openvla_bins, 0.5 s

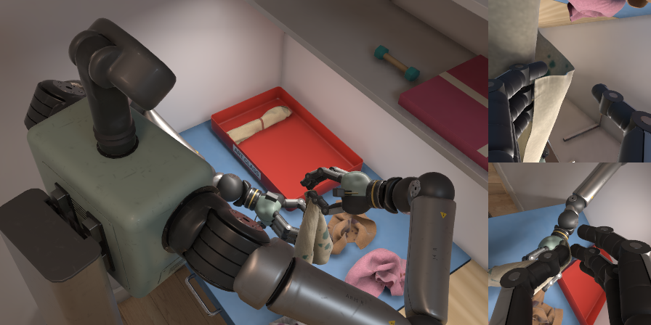R 156 63 1259, -76 -1 65, 0 -100 -2, 0, tips 0 -10 144, 23 18 147, 0 7 148, -23 18 147. L 168 167 1479, 89 42 -15, 42 -66 63, 50, tips 0 35 144, 23 -33 147, 0 -33 146, -23 -33 147. Base. Camera 1349, 1 -69 -73

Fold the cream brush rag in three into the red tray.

128 128 128 128 128 128 0 128 128 128 128 128 128 128 128 128 128 128 128 130 128 128 128 142 143 101 128 128 128 128 128 128 128 128 128 128 128 128 128 128 128
